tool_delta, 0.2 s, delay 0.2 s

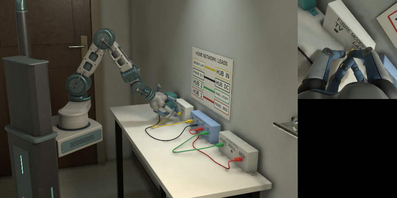R 129 618 1875, 72 65 23, 30 0 -95, 21, tips 0 -20 157, 23 0 157, 0 20 158, 12 0 137. Base. Camera 666, 0 28 96, 100 0 0

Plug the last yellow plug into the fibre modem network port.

R500500500500500500479t500514498i500500500m500484497r500500500 B500500500
